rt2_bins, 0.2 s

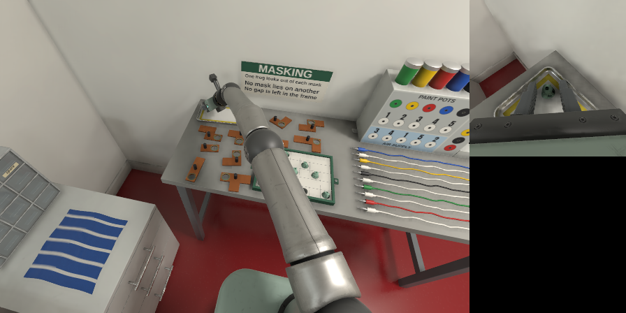R 786 464 26, 41 59 -70, 82 -57 0, 35. Camera 6 166 704, 60 13 -79, 22 -98 0

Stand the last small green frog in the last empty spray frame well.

0 128 128 128 128 128 128 218
